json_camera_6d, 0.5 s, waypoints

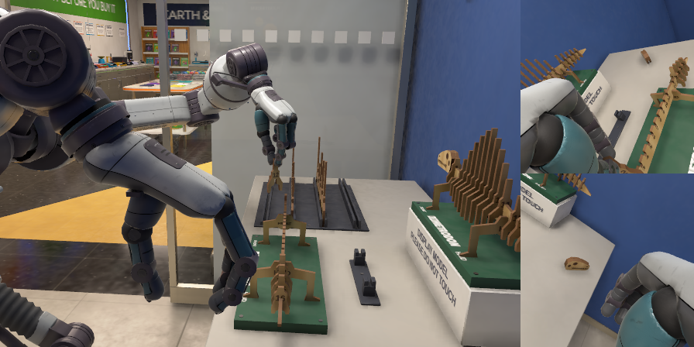R -77 118 455, -2 96 27, 100 3 -6, 50, tips 22 23 153, 30 93 155, 6 94 154. L 37 -37 1022, 2 97 23, -69 -15 71, 0, tips 21 -47 153, 25 -68 155, 9 -56 78. Base. Camera 489, 1 -96 -28
{"right": {"position": [-0.077, 0.118, 0.455], "rotation": [0.069, -0.265, 0.962, 0.998, 0.033, -0.062], "gripper": 0.050, "thumb": [0.022, 0.023, 0.153], "index": [0.030, 0.093, 0.155], "middle": [0.006, 0.094, 0.154]}, "left": {"position": [0.037, -0.037, 1.022], "rotation": [-0.721, 0.178, -0.670, -0.693, -0.150, 0.705], "gripper": 0.000, "thumb": [0.021, -0.047, 0.153], "index": [0.025, -0.068, 0.155], "middle": [0.009, -0.056, 0.078]}, "base": [0.000, 0.000, 0.000]}

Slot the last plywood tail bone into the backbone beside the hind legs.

{"right": {"position": [-0.077, 0.118, 0.455], "rotation": [0.068, -0.266, 0.961, 0.998, 0.032, -0.062], "gripper": 0.051, "thumb": [0.022, 0.023, 0.153], "index": [0.030, 0.094, 0.155], "middle": [0.006, 0.094, 0.154]}, "left": {"position": [0.043, 0.025, 0.836], "rotation": [-0.969, 0.050, -0.242, -0.247, -0.200, 0.948], "gripper": 0.000, "thumb": [0.022, -0.053, 0.151], "index": [0.025, -0.062, 0.152], "middle": [0.009, -0.056, 0.078]}, "base": [0.000, 0.000, 0.000]}
